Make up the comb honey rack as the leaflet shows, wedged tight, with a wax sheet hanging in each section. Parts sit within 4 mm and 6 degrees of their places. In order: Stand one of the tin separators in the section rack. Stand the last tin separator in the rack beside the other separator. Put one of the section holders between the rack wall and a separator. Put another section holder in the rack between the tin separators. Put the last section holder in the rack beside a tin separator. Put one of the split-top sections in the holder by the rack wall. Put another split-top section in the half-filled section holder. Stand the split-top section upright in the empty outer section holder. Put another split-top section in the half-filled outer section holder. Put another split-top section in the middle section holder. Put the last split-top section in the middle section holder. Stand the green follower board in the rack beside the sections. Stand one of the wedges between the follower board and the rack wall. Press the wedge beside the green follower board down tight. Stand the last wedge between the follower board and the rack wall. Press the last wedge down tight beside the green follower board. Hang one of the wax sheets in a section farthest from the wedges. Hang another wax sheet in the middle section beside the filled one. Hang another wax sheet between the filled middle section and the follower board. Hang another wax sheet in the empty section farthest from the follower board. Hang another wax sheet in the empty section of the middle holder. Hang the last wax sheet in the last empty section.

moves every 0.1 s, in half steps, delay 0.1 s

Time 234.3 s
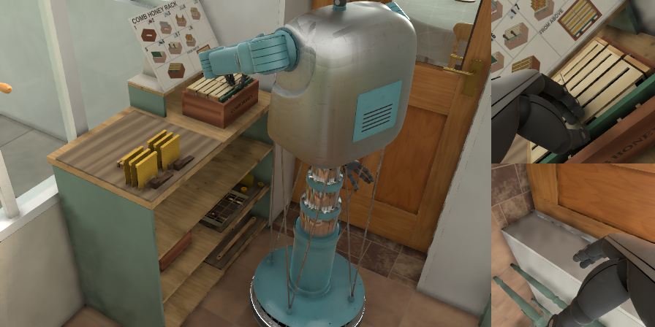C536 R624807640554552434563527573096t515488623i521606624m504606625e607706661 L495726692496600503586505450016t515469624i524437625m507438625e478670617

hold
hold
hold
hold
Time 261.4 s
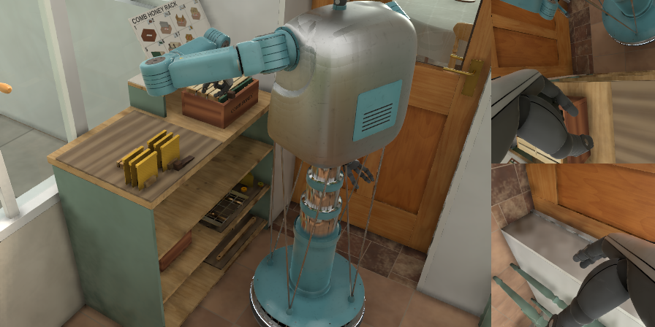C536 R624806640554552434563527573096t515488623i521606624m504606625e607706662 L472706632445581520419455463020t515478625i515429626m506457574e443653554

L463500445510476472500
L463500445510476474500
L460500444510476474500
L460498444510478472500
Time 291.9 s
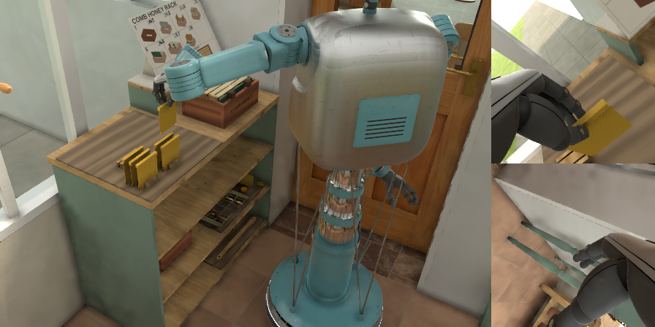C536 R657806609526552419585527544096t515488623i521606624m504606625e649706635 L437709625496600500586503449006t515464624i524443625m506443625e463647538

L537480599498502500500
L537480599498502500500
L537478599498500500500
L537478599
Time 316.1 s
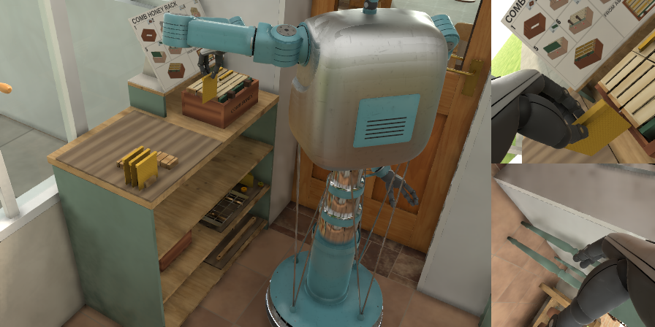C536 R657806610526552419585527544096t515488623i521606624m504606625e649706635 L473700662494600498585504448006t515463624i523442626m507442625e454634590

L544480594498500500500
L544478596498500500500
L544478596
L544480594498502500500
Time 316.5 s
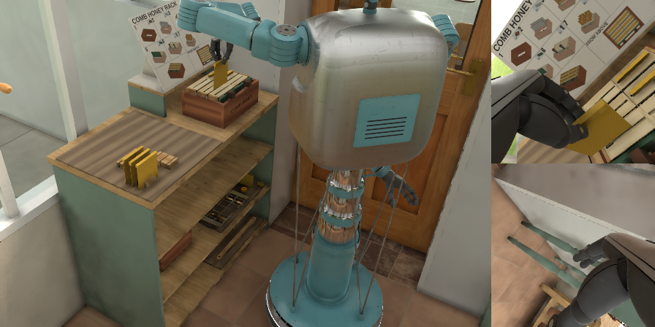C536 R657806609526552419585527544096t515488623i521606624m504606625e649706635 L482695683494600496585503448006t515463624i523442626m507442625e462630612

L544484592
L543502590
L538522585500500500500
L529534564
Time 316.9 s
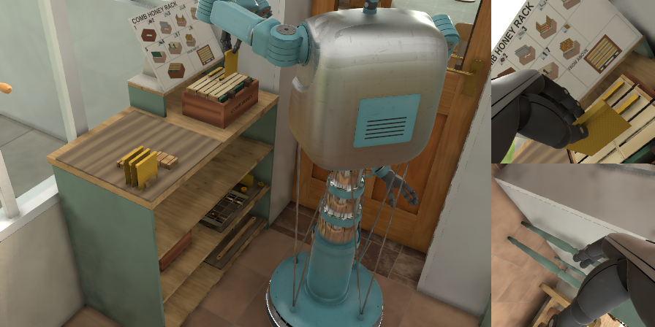C536 R657806609526552419585527544096t515488623i521606624m504606625e649706635 L491694702494600494585502447006t515463624i523442626m507442625e476629629

L519536541
L507524519
hold
L498500500500500500500t500489497
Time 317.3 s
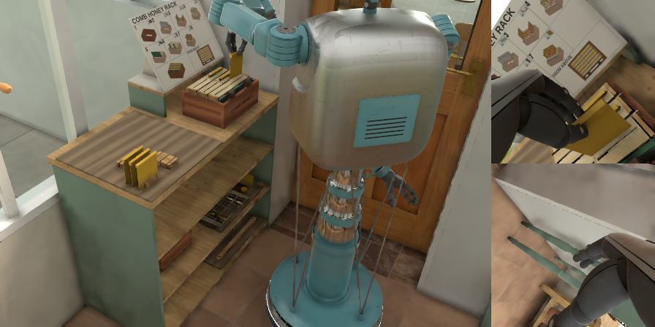C536 R657806609526552419585527544096t515488623i521606624m504606625e649706635 L495700710494600494585502447006t515463624i523442626m507442625e485634637

hold
hold
L503504493
L506508487502502500500
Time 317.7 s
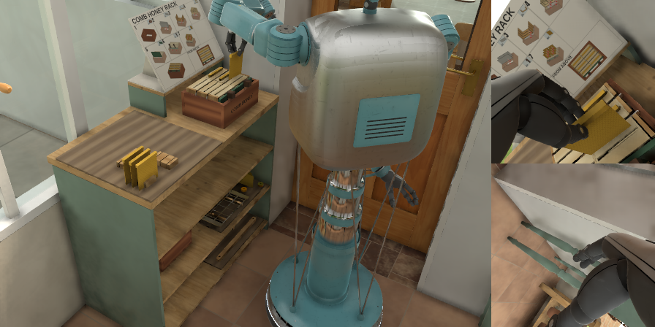C536 R657806609526552419585527544096t515488623i521606624m504606625e649706635 L495700710494600494585502447006t514464625i523442626m507442625e485634637

L505508491
L502508498
L500508500
L500508500
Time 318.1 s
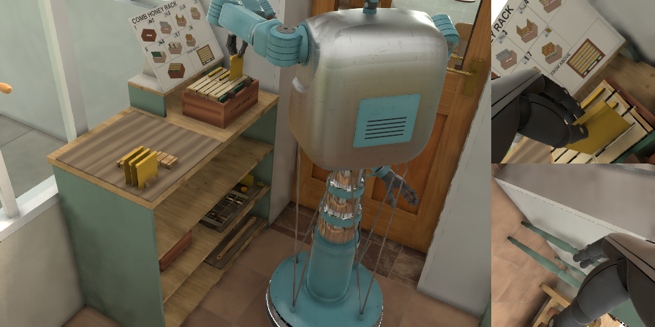C536 R657806609526552419585527544096t515488623i521606624m504606625e649706635 L496702708494600494585502447006t514464625i523442626m507442625e484635636

L500508500
L500508502
L501506504
L503506504
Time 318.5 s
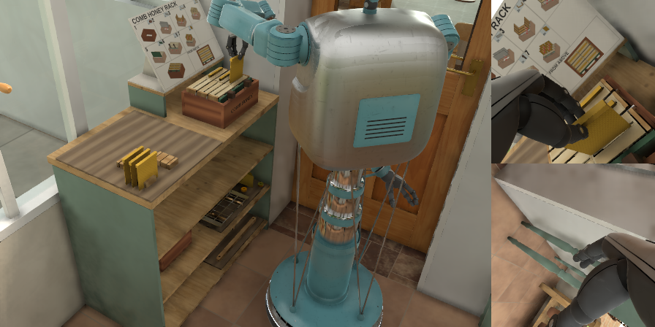C536 R657806609526552419585527544096t515488623i521606624m504606625e649706635 L496704709494600494585502447006t514464625i523442626m507442625e484636636

L503504504
hold
hold
hold
L500510498502498498500
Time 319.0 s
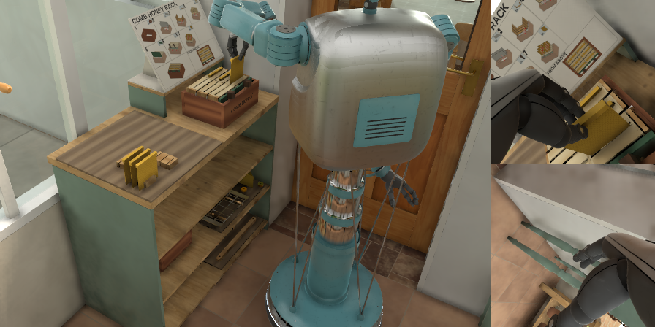C536 R657806609526552419585527544096t515488623i521606624m504606625e649706635 L496704709494600494585502447006t514464625i523442626m507442625e485636637

L497522496506496497500
L497534492509498494500
L496544490509500494500
L495552493508500497500
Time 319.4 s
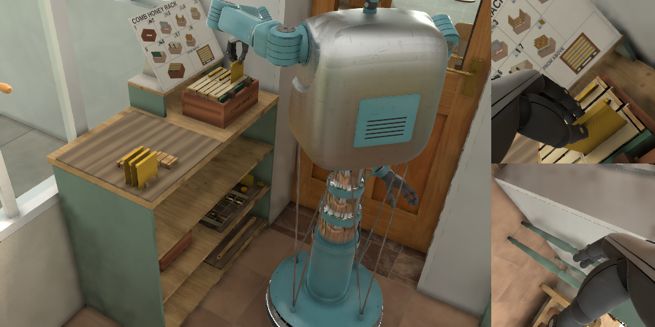C536 R657806609526552419585527544096t515488623i521606624m504606625e649706635 L496710708497600499585502448006t514464625i523442626m507442625e483638636

L497554496506500497500
L500552498
L500546500
L500536500
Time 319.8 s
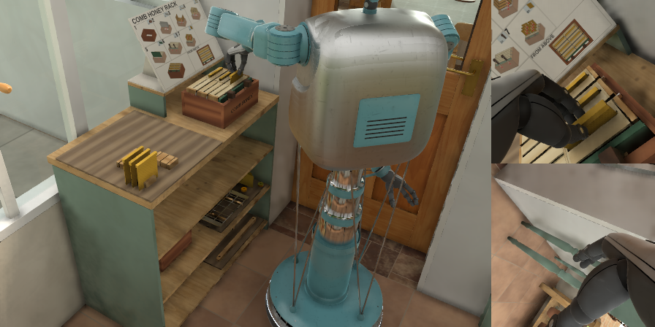C536 R657806609526552419585527544096t515488623i521606624m504606625e649706635 L495721708499600502585502448006t514464625i523442626m507442625e483644635

L500524500t501491497i500504498m499504498
L500512500t500497499i500501499m500501499
L500504500t500501500i500499500m500499500
Lt500501500i499499500m500499500
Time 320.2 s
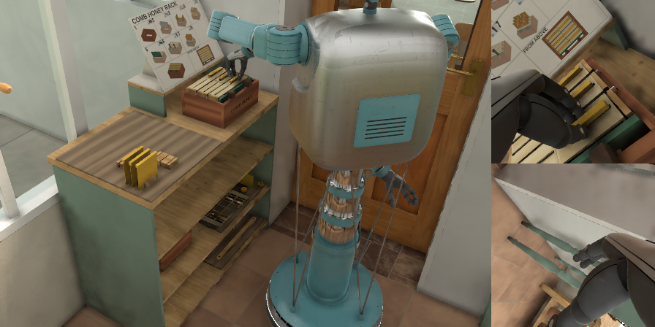C536 R657806609526552419585527544096t515488623i521606624m504606625e649706635 L495725708499600502585502448008t514464625i524442625m506441625e484648635

Lt500502500i500498500m500498500
L500500500t500503500i500498500m500498500
Lt500507500i500495500m500495500
Li500497500m500497500
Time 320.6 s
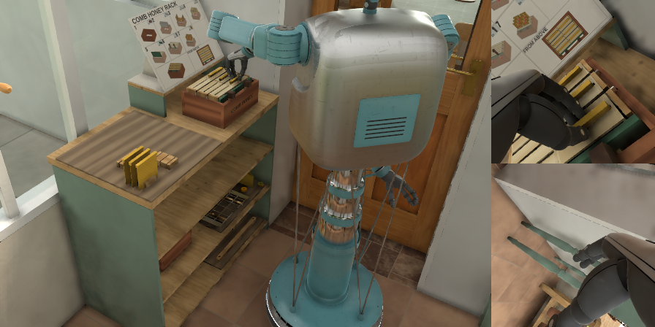C536 R657806609526552419585527544096t515488623i521606624m504606625e649706635 L495725708499600502585502448012t514466625i523439625m507439626e484648635

Lt501505500
Lt501502499
Lt501500500
Lt500498500
hold
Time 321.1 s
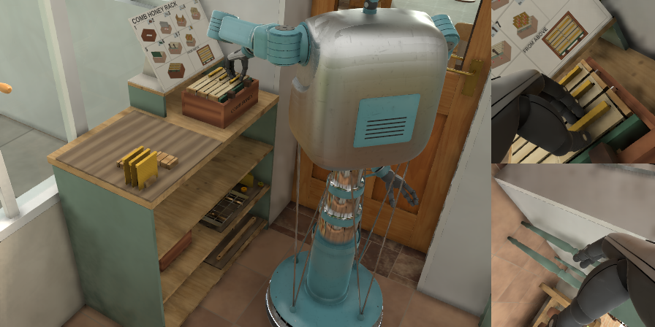C536 R657806609526552419585527544096t515488623i521606624m504606625e649706635 L495725708499600502585502448020t515471625i523437625m507436626e484648635

hold
hold
L500480500
L500460500
L500452500
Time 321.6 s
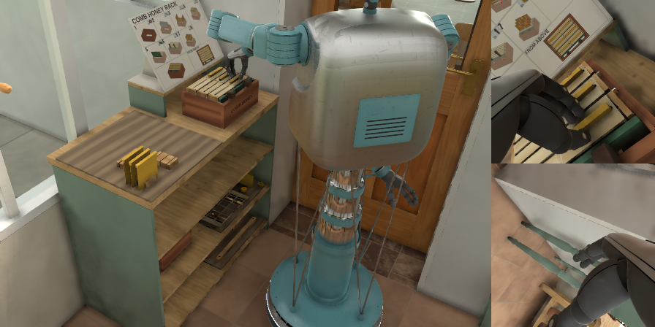C536 R657806609526552419585527544096t515488623i521606624m504606625e649706635 L495723708499600502585502448018t515470625i523437625m507436626e484647635

L500460500
L500476500
hold
hold
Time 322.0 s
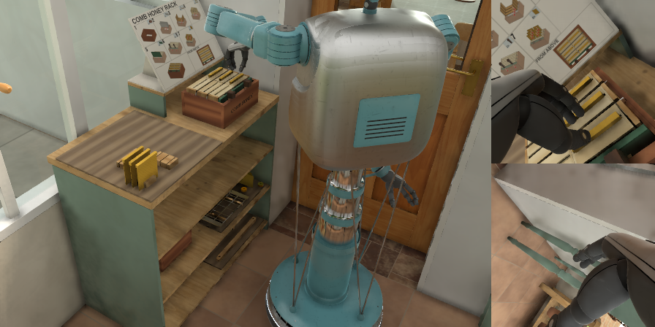C536 R657806609526552419585527544096t515488623i521606624m504606625e649706635 L495716708499600502585502448018t515470625i523437625m507436626e482642634

L500500500
hold
L505500505 B500500502
L512500510500502500500 B499501505
L521500515500504500500 B499502509
L528500520500506500500 B498502513
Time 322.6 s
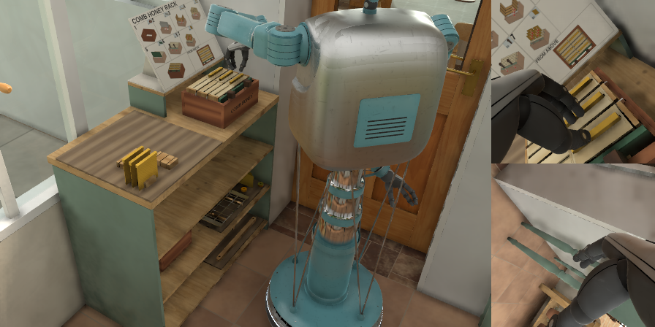C536 R656806610527552419585527545096t515488623i521606624m504606625e648706635 L496716708499600502585502448018t515470625i523437625m507436626e482642634

L533500525500506500500 B498502515
L537500528500506500500 B498502517
L542500532500508500500 B498503519
L544500533500510500500 B497503521
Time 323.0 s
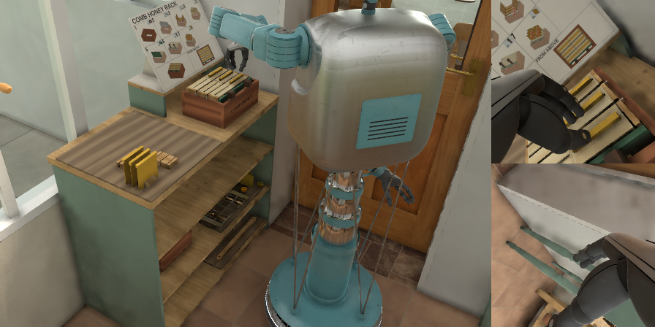C536 R654806612531552420583527550096t515488623i521606624m504606625e645706637 L496716708499600502586502448018t515470625i523437625m507436626e485643633

L544500533500510500500 B497503521
L546500533502508500500 B497503521
L544500531502508500500 B498503520
L537500528500508500500 B498503518
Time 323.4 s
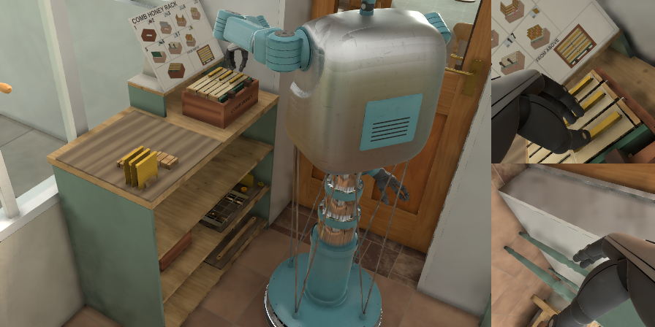C536 R650806615536552423579527555096t515488623i521606624m504606625e640706639 L495716707499600502586502448018t515470625i523437625m507436626e489645630

L533500527500506500500 B498502515
L530500521500504500500 B498502513
L523500516500504502500 B499501510
L512500510 B499501506
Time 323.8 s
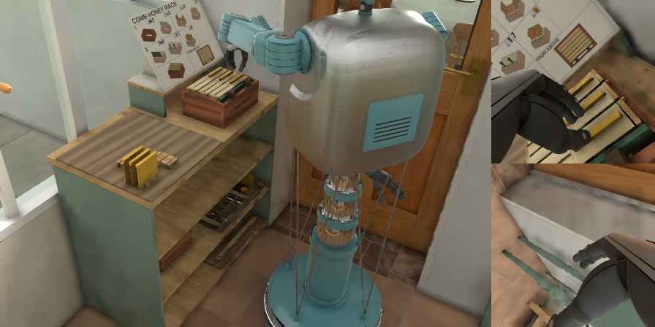C536 R648806616539552424576527558096t515488623i521606624m504606625e636706640 L495716707499600502586502449018t515470625i523437625m507436626e493646627

L505500505500502500500
hold
hold
hold
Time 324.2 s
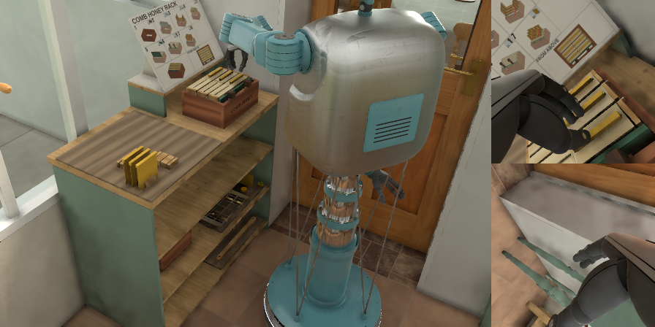C536 R647806617540552425576527559096t515488623i521606624m504606625e635706640 L496716707499600502585502448018t515470625i523437625m507436626e494646627

hold
L486500476t500499500i500501500m500501500
L469500450
L451500427
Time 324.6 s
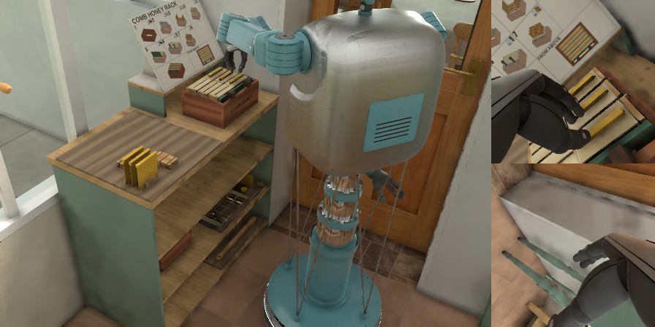C536 R647807617540552425576527559096t515488623i521606624m504606625e635706640 L494716704498600502586502448017t515469625i523437625m507437626e492646626

L443500414
L440500407
L440500405
L442500404
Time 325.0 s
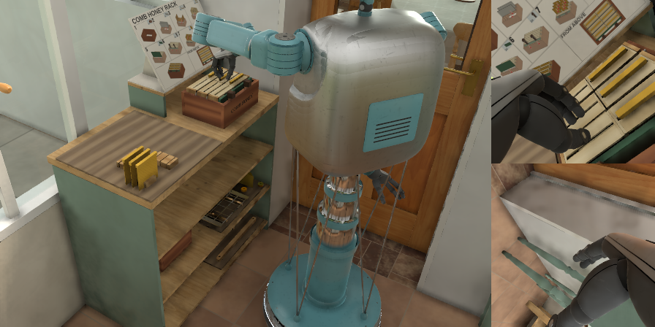C536 R647806617540552425576527559096t515488623i521606624m504606625e635706640 L482716686498600502585503448016t515469625i523437625m507437626e474642613

L440500407
L440500407
L440502407
L440502407
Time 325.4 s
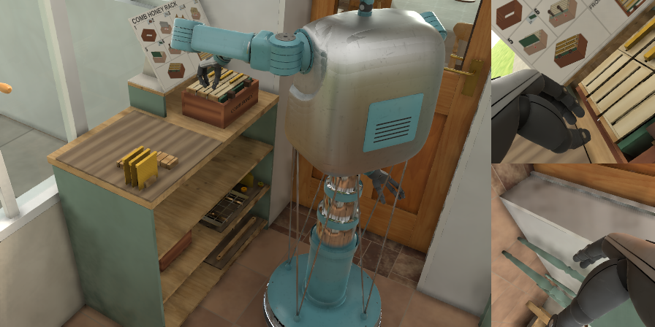C536 R647806617540552425576527559096t515488623i521606624m504606625e635706640 L469716665499600502585502448016t515469625i523437625m507437626e460640594

L440500407498498502500
L442500404
L442500406
L440500407
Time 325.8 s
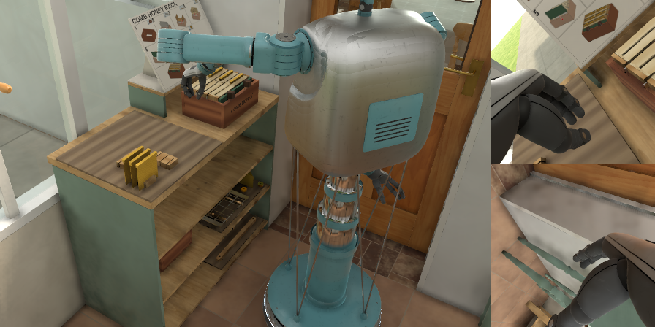C536 R647806617540552425576527559096t515488623i521606624m504606625e635706640 L456716645498600502586503449016t515469625i523437625m507437626e452639572

L440500407
L440500405
L442500404
L442502406
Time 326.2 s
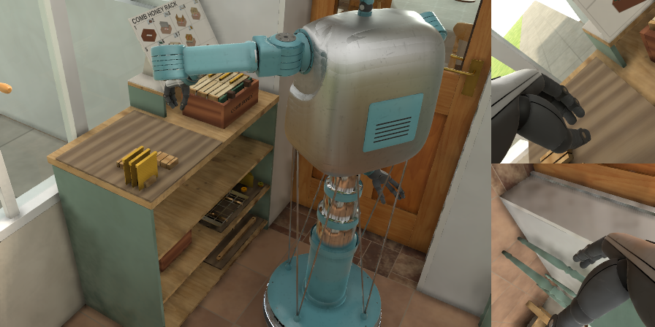C536 R647806617540552425576527559096t515488623i521606624m504606625e635706640 L444715625498600502586503449016t515469625i523437625m507437626e452640547

L440502407
L440500407e543510406
L440500407e546512411
L442500406
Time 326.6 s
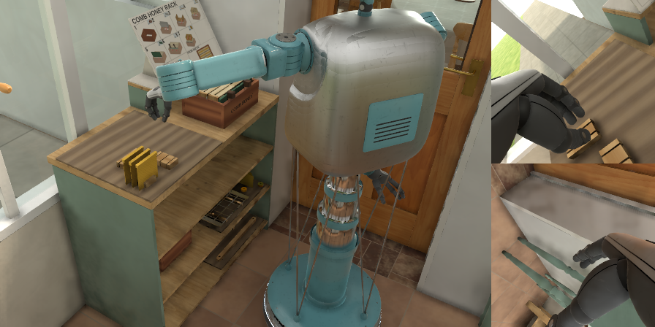C536 R647806617540552425576527559096t515488623i521606624m504606625e635706640 L431716604498600502586503449016t515469625i523437625m507437626e460641525

L440502405
L442514408
L446528416500498502500
L459536434e513502482
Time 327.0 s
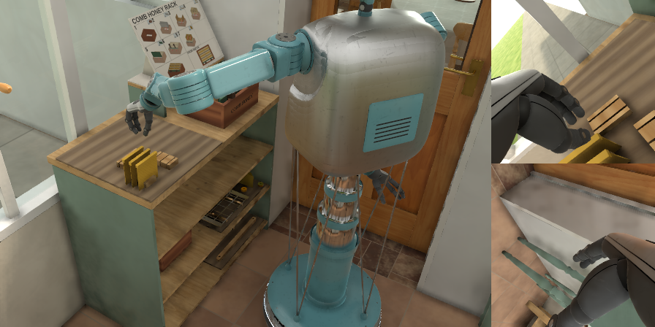C536 R647806617540552425576527559096t515488623i521606624m504606625e635706640 L419718585498600502586503449016t515469625i523437625m507437626e469641511

L472536456e505508493
L487522480
L497508494
hold
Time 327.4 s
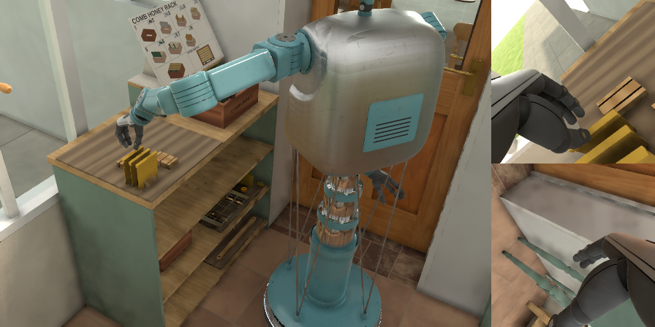C536 R647806616540552425576527559096t515488623i521606624m504606625e635706640 L414724577497600502586503449016t515469625i523437625m507437626e471642509

L500500500
L500504500
L500516500500502502500
L500528500
L500534500500500502500
